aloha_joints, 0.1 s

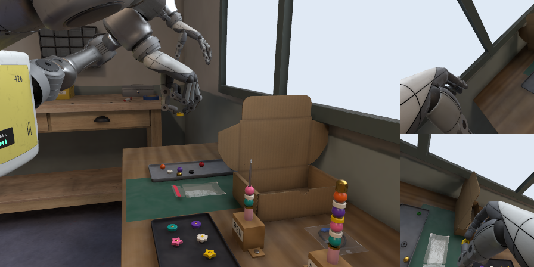R joints 102 45 -67 112 -106 93 -81, 525 5 212, 2 12 -99, 99 -14 0, 2, tips 18 38 122, 19 63 124, 7 48 68, -11 47 60. L joints 61 100 -26 115 94 -83 38, 548 460 338, 0 0 -100, -100 0 0, 104, tips 9 10 133, 25 -112 135, 6 -113 135, -11 -113 131. Torso joints 577. Camera 559 -678 323, 2 97 -23, 100 -2 0
[1.064, 1.738, -0.462, 2.000, 1.646, -1.455, 0.658, 1.00, 0.009, 0.010, 0.133, 0.025, -0.112, 0.135, 0.006, -0.113, 0.135, -0.011, -0.113, 0.131, 1.783, 0.793, -1.176, 1.962, -1.852, 1.616, -1.416, 0.02, 0.018, 0.038, 0.122, 0.019, 0.063, 0.124, 0.007, 0.048, 0.068, -0.011, 0.047, 0.060, 0.577]

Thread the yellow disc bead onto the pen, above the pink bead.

[1.064, 1.738, -0.462, 2.000, 1.645, -1.455, 0.657, 1.00, 0.009, 0.010, 0.133, 0.025, -0.112, 0.135, 0.006, -0.113, 0.135, -0.011, -0.113, 0.131, 1.711, 0.949, -1.160, 1.979, -1.848, 1.523, -1.602, 0.00, 0.018, 0.045, 0.120, 0.021, 0.055, 0.120, 0.007, 0.048, 0.068, -0.011, 0.047, 0.060, 0.577]
